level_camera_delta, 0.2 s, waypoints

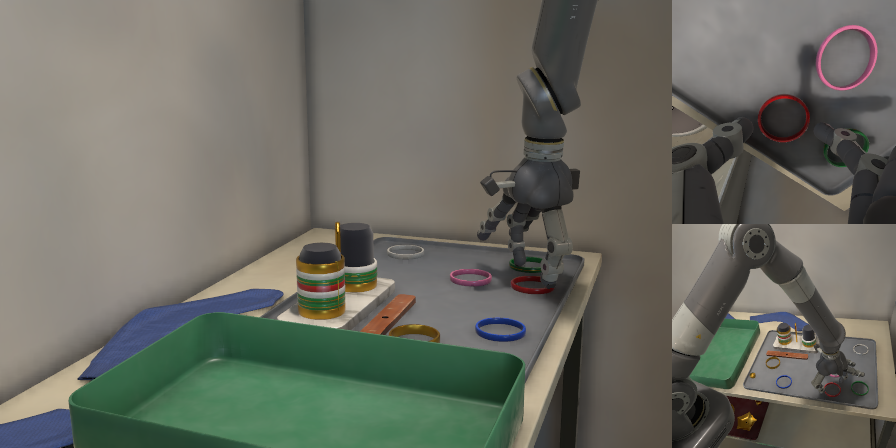R 311 385 1222, -2 100 6, -27 -7 96, 70, tips 0 -48 176, 30 124 157, 0 45 178, -30 123 159. Camera 433, -1 25 97, 100 2 0

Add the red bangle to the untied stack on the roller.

R500518502494500498501t500500500i500499501m500500500r500503498
